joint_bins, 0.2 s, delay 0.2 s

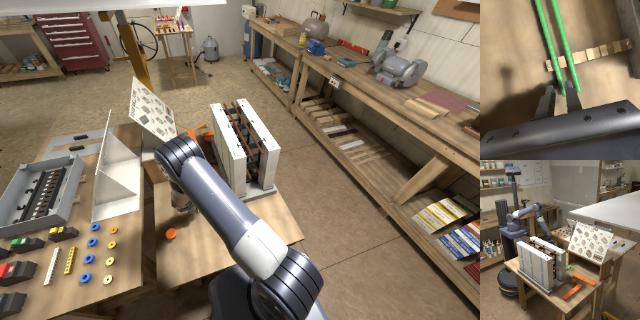R joints -26 73 81 -57 22 79, 550 167 65, 34 -18 -92, -3 -98 17, 20. Torso joints 574. Base. Head -20 47. Camera 16 127 920, 64 -24 -73, -35 -94 0

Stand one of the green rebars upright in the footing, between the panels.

130 136 121 125 127 129 46 128 128 128 128 128 128
